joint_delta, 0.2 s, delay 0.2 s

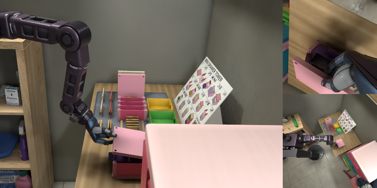R joints -2 96 -85 110 -5 -63 -3, 97 -608 899, 13 -99 -6, 2 6 -100, 7, tips 13 27 105, 20 46 105, 5 47 105, -8 36 47, -19 35 43. Torso joints 757. Base. Camera -769 -1034 1525, 85 32 -42, 37 -93 5

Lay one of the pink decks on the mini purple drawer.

R501498502496502501497493t504520493i498489495m500494498r500500500l500500500 B500500500
